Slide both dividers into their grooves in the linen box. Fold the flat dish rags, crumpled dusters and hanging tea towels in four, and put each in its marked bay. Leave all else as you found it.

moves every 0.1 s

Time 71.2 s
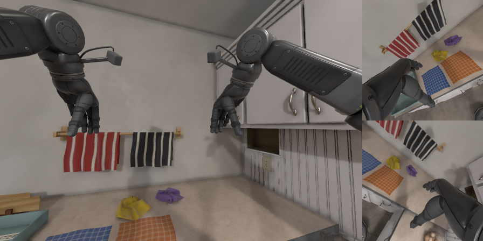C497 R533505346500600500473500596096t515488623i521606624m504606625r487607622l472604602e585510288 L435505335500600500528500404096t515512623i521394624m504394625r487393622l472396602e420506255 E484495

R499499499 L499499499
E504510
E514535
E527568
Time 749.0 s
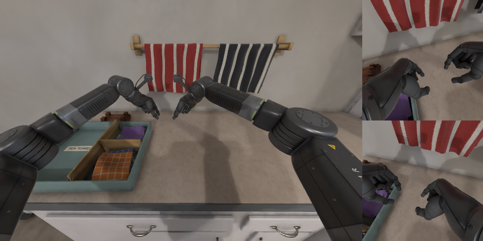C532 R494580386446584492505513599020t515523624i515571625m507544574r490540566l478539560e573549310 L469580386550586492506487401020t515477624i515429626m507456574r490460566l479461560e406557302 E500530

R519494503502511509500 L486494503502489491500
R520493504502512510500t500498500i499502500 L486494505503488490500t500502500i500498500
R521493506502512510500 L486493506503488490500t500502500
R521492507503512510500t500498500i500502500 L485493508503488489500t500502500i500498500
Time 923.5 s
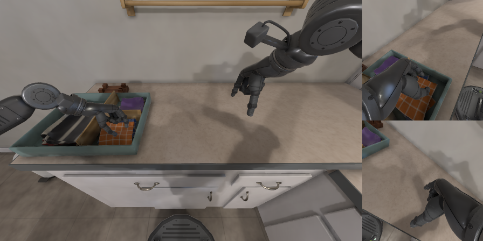C544 R548558329492599491493509599069t515489623i515603624m506544574r490540566l479539560e621521269 L441593330531593479443500418021t515478624i515428625m506457574r490460566l479461559e368561258 E500542

L499531499t501492499i501507499m500500499r500500499l500500499e499503496
L500525500500500500500t500499500i500502500m500500501r500500501l501500500
L501519500t500496499i500505499m500499500r500501500
L501510500t499502500i499499500m500500501r500500501l500500501
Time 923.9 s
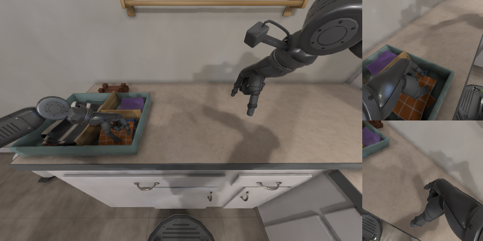C544 R548558329492599491493509599069t515489623i515603624m506544574r490540566l479539560e621521269 L441603330531593479443500418015t515474624i516432625m506456574r490460566l479461559e367562257 E500542

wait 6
L501499500
hold
hold
L500500500500503500500
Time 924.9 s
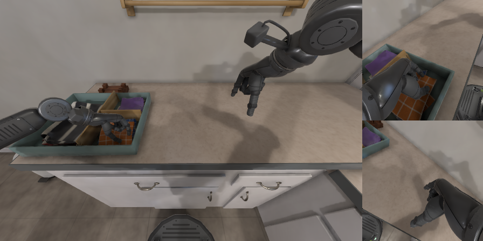C544 R548558329492599491493509599069t515489623i515603624m506544574r490540566l479539560e621521269 L441603330531593479443500418017t515476624i515431625m507457574r490460566l478461560e367562257 E500542

L499501500500507500500
L499502501500509500500
L499503500500509500500
L499503500500508500500
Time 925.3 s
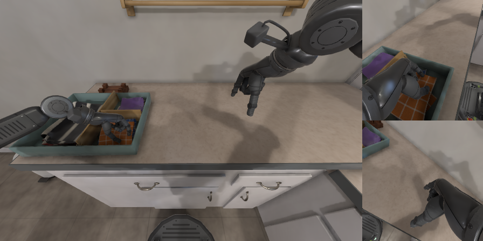C544 R548558329492599491493509599069t515489623i515603624m506544574r490540566l479539560e621521269 L441604330529593476436500423017t515476624i515431625m507457574r490460566l478461560e368563259 E500542

L499502500499508500500
L500501500
L500500500500503500500
hold
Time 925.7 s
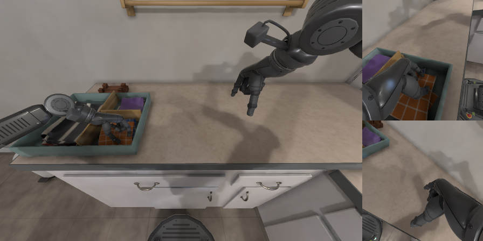C544 R548558329492599491493509599069t515489623i515603624m506544574r490540566l479539560e621521268 L440605330527592473430500429017t515476624i515431625m507457574r490460566l478461560e369564261 E500542

hold
L501499499
hold
hold
L500500499500499501500
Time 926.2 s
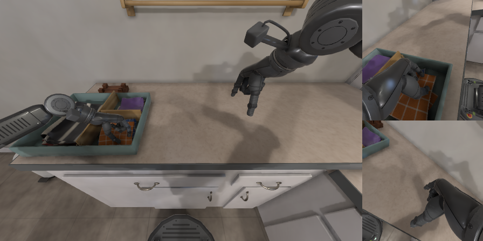C544 R548558329492599491493509599069t515489623i515603624m506544574r490540566l479539560e621521269 L440605330527593473429500429017t515476624i515431625m507457574r490460566l478461560e369564261 E500542

hold
hold
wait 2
L501501499
L502502499
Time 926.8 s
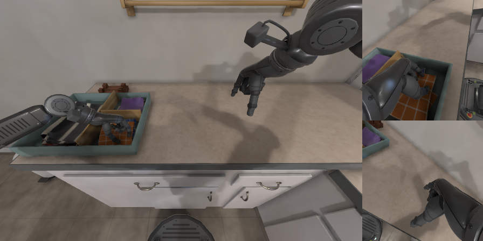C544 R548558329492599491493509599069t515489623i515603624m506544574r490540566l479539560e621521269 L440606330526593474430500429017t515476624i515431625m507457574r490460566l478461560e369564261 E500542

L502502499
L501502499
L501503498
Lt500497500i500502500
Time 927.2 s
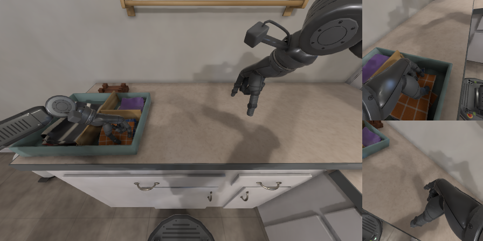C544 R548558329492599491493509599069t515489623i515603624m506544574r490540566l479539560e621521269 L440606330526593474430500429017t515476624i515431625m507457574r490460566l478461560e369564261 E500542

Lt501493499i501506499m500500497r500500497l501500498
L501501499t501490498i501509498l501500497
Lm500500497r500500497
L501501499t500497500i500503500m500500497r500500497l501500497
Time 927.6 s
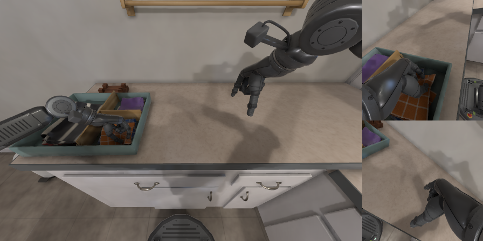C544 R548558329492599491493509599069t515489623i515603624m506544574r490540566l479539560e621521269 L441606330526593474430500429005t516467622i516439623m507457571r490460563l479461557e369564261 E500542

L501501499t500501501i500499501m500500497r500500497
Lt499502501i499498501m500500497r500500497l500500498
Lm500499498r500499498l500499499
Lm500499500r500499500
Lm500500502r500499501l500500501
L500502499t500502501i500498501r500500502l500500502
hold
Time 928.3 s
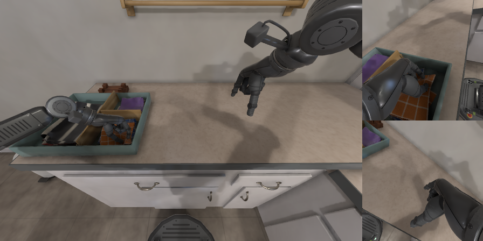C544 R548558329492599491493509599069t515489623i515603624m506544574r490540566l479539560e621521269 L441606330526593474430500429006t515468623i516438624m507456569r490459561l479460555e369564261 E500542

Lt500503501m500500502r500500502l500500502
Lt499502501m499500505r500500504l500501503
Lt500497500i500502500m499500504
Lt500491498i501508498m500500499r500500499l500500499
Lt501487496i502511496l501500497
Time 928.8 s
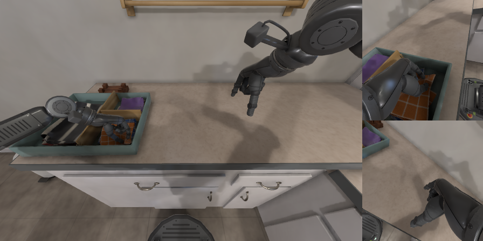C544 R548558329492599491493509599069t515489623i515603624m506544574r490540566l479539560e621521269 L441606330526593474430500429004t516467624i516439625m506457574r490459565l479461559e369564261 E500542

Lt501487496i502511496m500500497
Lm500500497r499500497l501499498
Li500507498m500500497l501499498
L501501500m500500497r500500497l500500498
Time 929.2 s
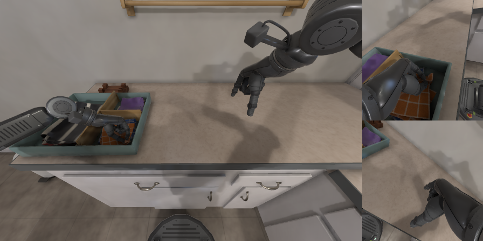C544 R548558329492599491493509599069t515489623i515603624m506544574r490540566l479539560e621521269 L441607330526593474430500429000t517460622i517445623m506457569r490459561l479460555e369564261 E500542

Li501506498m500500497r500499497l500500498
L501502500t500496499i501504499m500500497l500500498
Lt500498500i500501500m500500497r500499497l500499498
Lt499500501i499499501m500499498
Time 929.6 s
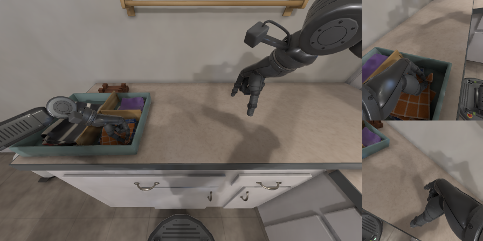C544 R548558329492599491493509599069t515489623i515603624m506544574r490540566l479539560e621521269 L441607330526593474430500429000t516460622i517445623m507456565r490459558l479460553e369564261 E500542

L501502499t499499500i499500500r500499499
Lt500494499i501505499l500499500
Lt500492498i501507498
L500502500t501489496i502510496m500500499r499499499l500499499
Lt501488495i502512495
Lt501487495m500499499
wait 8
L500498500
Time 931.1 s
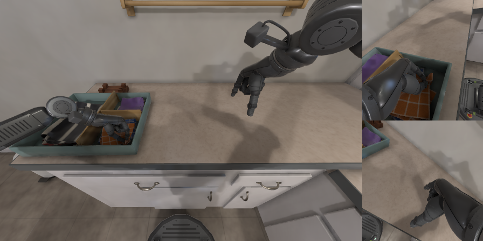C544 R548558329492599491493509599069t515489623i515603624m506544574r490540566l479539560e621521269 L441607330526593474430500429000t516460623i517445624m507455563r489457556l478458551e369564261 E500542

L499494501
L499488502
L498483503
L497479503
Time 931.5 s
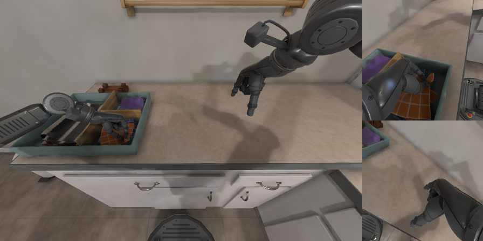C544 R548558329492599491493509599069t515489623i515603624m506544574r490540566l479539560e621521268 L440603330526593474430500429000t516459623i517445624m507455563r489457556l478458551e369563261 E500542

L497479503
L498479503
L498479504
L497480504
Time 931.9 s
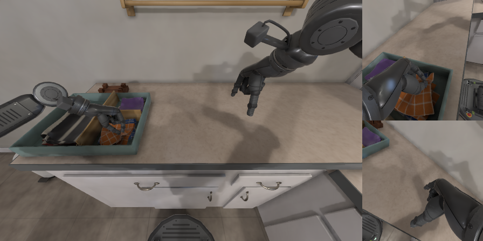C544 R548558329492599491493509599069t515489623i515603624m506544574r490540566l479539560e621521269 L439596331526593474430500429000t516459623i517445624m507455563r489457556l478458551e369562263 E500542

L497480504
L498483503
L499488502
L500493501
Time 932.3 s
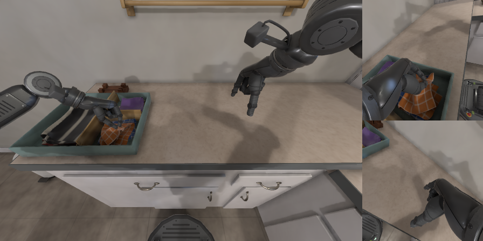C544 R548558329492599491493509599069t515489623i515603624m506544574r490540566l479539560e621521269 L438589333526593474430500429000t516459623i517445624m507455563r489457556l478458551e370561264 E500542

hold
hold
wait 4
L499494502
L497488506500501501500
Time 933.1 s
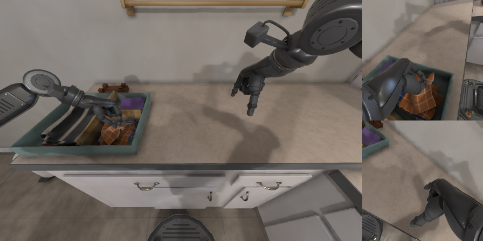C544 R548558329492599491493509599069t515489623i515603624m506544574r490540566l479539560e621521269 L438588333526593473430499429000t516459623i517445624m507455563r489457556l478458551e370561265 E500542

L495480510501501501500
L495476512501500502500
L495472512502500502500
L495469512502500502500e506487512
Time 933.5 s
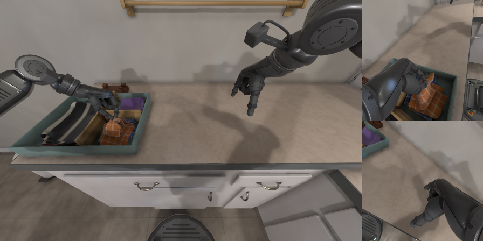C544 R548558329492599491493509599069t515489623i515603624m506544574r490540566l479539560e621521268 L436581337525593474430499429000t516459623i517445624m507455563r489457556l478458551e372559269 E500542

L496467510503500502500
L497466508503500502500
L499466504
L500465501502500501500
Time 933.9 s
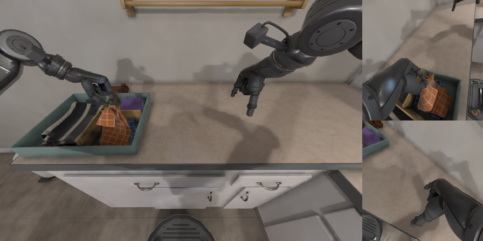C544 R548559329492599491493509599069t515489623i515603624m506544574r490540566l479539560e621521269 L434568341522595478429500429000t516459623i517445624m507455563r489457556l478458551e374554273 E500542

L502463500503499500500
L503462499504499500500
L504461498505498500500
L506461498505498501500
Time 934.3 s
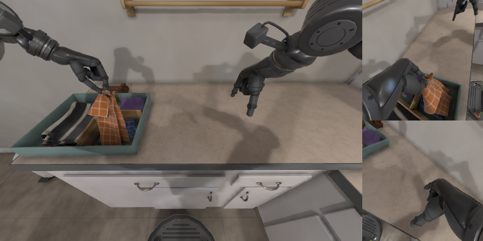C544 R548559329492599491493509599069t515489623i515603624m506544574r490540566l479539560e621521268 L434554342523596482430503428000t516459623i517445624m507455563r489457556l478458551e376549276 E500542

L507465498504497500500
L508469498504497500500e505486504
L510475498504497500500e504486502
L514480498503497501500
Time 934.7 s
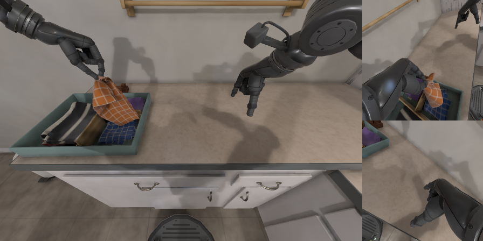C544 R548558329492599491493509599069t515489623i515603624m506544574r490540566l479539560e621521268 L437541342523597489433507426000t516459623i517445624m507455563r489457556l478458551e378544278 E500542

L520483497503497501500
L526485496503497501500
L532486495503496501500
L537487495503496501500
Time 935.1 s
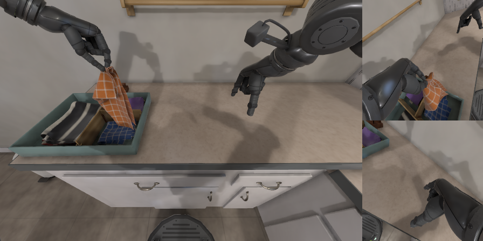C544 R548558329492599491493509599069t515489623i515603624m506544574r490540566l479539560e621521268 L446535341522597493437509423000t516459623i517445624m507455563r489457556l478458551e381540280 E500542

L539489495503496501500
L540491495502496501500
L538494495502496501500
L536497496501496500500e515487511
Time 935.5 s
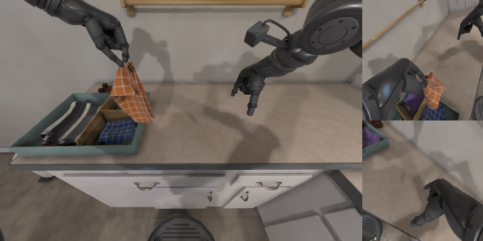C544 R548558329492599491493509599069t515489623i515603624m506544574r490540566l479539560e621521268 L461532339520598497441510420000t516459623i517445624m507455563r489457556l478458551e387535285 E500542

L534499497501497500500e514487509
L534499497500497500500
L533501497500497500500
L533502497500496500500
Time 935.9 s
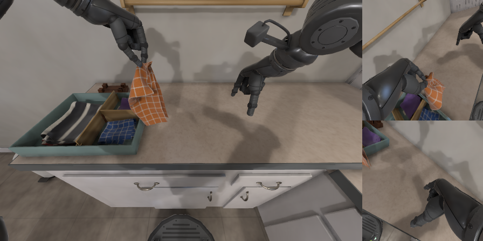C544 R548558329492599491493509599069t515489623i515603624m506544574r490540566l479539560e621521268 L473532339520598498444510418000t516459623i517445624m507455563r489457556l478458551e393531289 E500542

L533504497500496500500
L533505497500497500500
L531506498501497499500
L529507498501497499500
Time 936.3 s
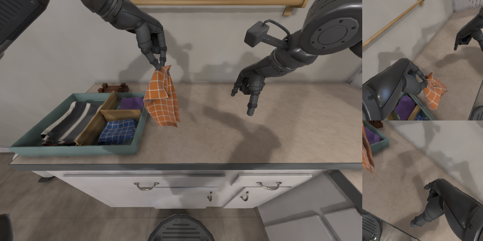C544 R548558329492599491493509599069t515489623i515603624m506544574r490540566l479539560e621521268 L487534338520598500448510415000t516459623i517445624m507455563r489457556l478458551e400528294 E500542

L523506498
L517505498500498500500
L509503499
hold
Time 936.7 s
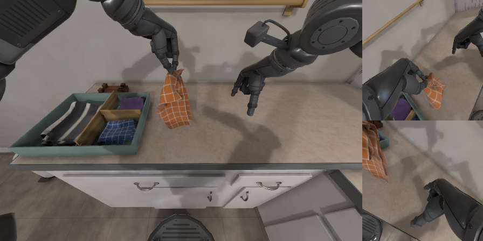C544 R548558329492599491493509599069t515489623i515603624m506544574r490540566l479539560e620521268 L494537338521598500450511414000t516459623i517445624m507455563r489457556l478458551e404527297 E500542

hold
hold
hold
hold
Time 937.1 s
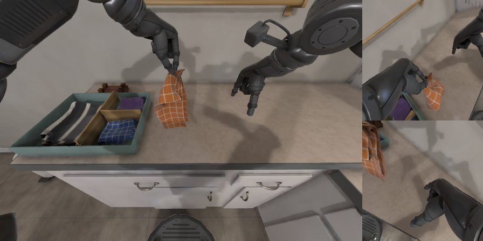C544 R548558329492599491493509599069t515489623i515603624m506544574r490540566l479539560e621521268 L495537338521598500450511414000t516459623i517445624m507455563r489457556l478458551e404527297 E500542

hold
hold
hold
L498498498
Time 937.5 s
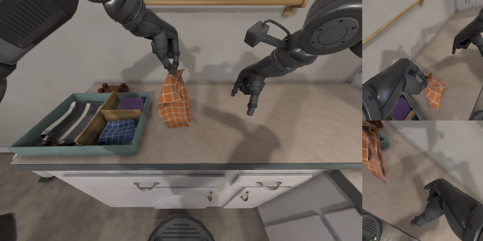C544 R548558329492599491493509599069t515489623i515603624m506544574r490540566l479539560e621521268 L495537338521598500450511414000t516459623i517445624m507455563r489457556l478458551e404527297 E500542

hold
hold
L499499499
hold
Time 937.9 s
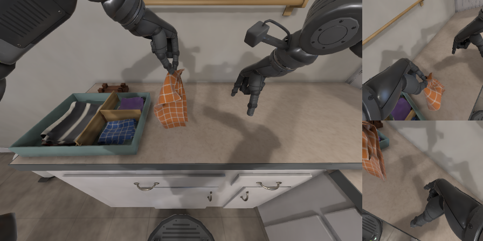C544 R548558329492599491493509599069t515489623i515603624m506544574r490540566l479539560e621521268 L495537338521598500450511414000t516459623i517445624m507455563r489457556l478458551e404527297 E500542

hold
hold
hold
L499499499
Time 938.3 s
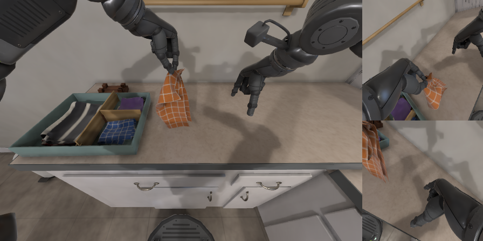C544 R548558329492599491493509599069t515489623i515603624m506544574r490540566l479539560e621521268 L495537338521598500450511414000t516459623i517445624m507455563r489457556l478458551e404527297 E500542

hold
hold
hold
hold
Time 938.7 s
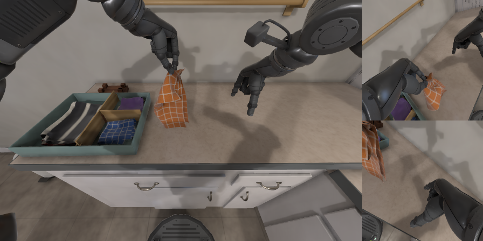C544 R548558329492599491493509599069t515489623i515603624m506544574r490540566l479539560e621521268 L494537338521598500450511414000t516459623i517445624m507455563r489457556l478458551e404527297 E500542

hold
hold
hold
hold
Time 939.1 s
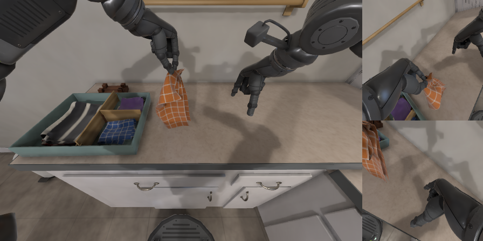C544 R548558329492599491493509599069t515489623i515603624m506544574r490540566l479539560e621521268 L494537338521598500450511414000t516459623i517445624m507455563r489457556l478458551e404527297 E500542

hold
hold
hold
hold
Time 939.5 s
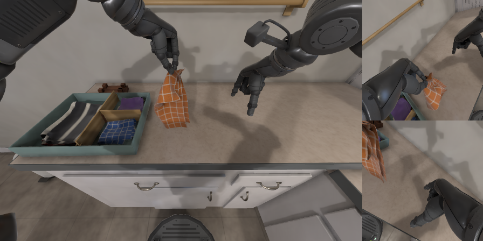C544 R548558329492599491493509599069t515489623i515603624m506544574r490540566l479539560e621521268 L494537338521598500450511414000t516459623i517445624m507455563r489457556l478458551e404527297 E500542

hold
hold
hold
hold
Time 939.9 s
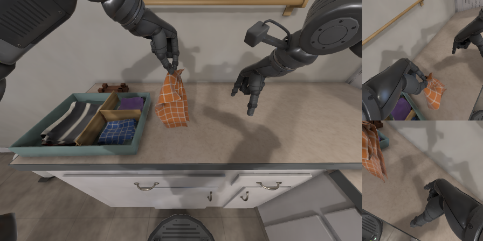C544 R548558329492599491493509599069t515489623i515603624m506544574r490540566l479539560e621521268 L494537338521598500450511414000t516459623i517445624m507455563r489457556l478458551e404527297 E500542

hold
hold
hold
hold
